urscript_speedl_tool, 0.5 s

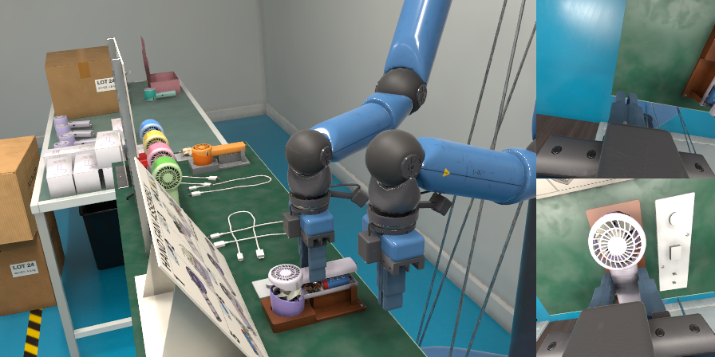R 44 551 862, 0 100 1, -30 -1 95, 34. L 148 501 692, 0 100 0, -30 0 95, 4. Base. Camera 1398, -3 39 92, 100 6 0

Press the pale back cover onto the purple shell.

speedl(in_tool([0.000, -0.007, 0.031, 0.01, 0.01, 0.00]), a=5) # right
rq_move(189) # right
speedl(in_tool([0.000, 0.000, 0.000, 0.00, 0.00, 0.00]), a=5) # left
rq_move(236) # left
set_base([0.000, 0.000, 0.000])
